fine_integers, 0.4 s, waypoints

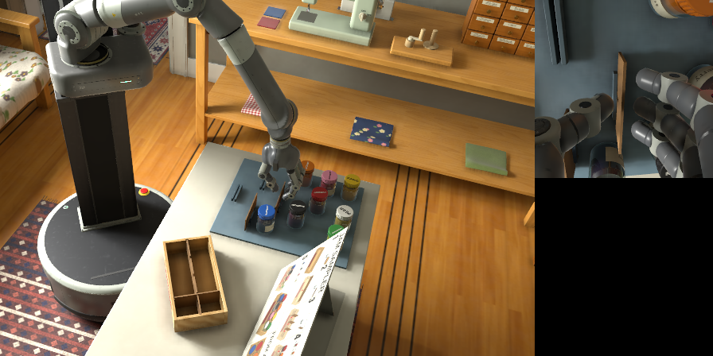R 486 491 855, 8 10 -99, 59 80 13, 20, tips 0 -23 176, 30 20 178, 0 20 178, -30 20 178. Base. Camera 1603 -92 2087, -65 31 -69, 35 93 8
48623,49104,85462,9691,29403,1913,1954,0,-2263,17611,3035,2024,17809,0,2021,17832,-3034,2012,17764,0,0,0

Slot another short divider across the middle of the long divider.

48717,49067,83668,9556,29403,2097,1968,0,-2265,17605,3034,2090,17806,0,2079,17827,-3034,2065,17761,0,1,0
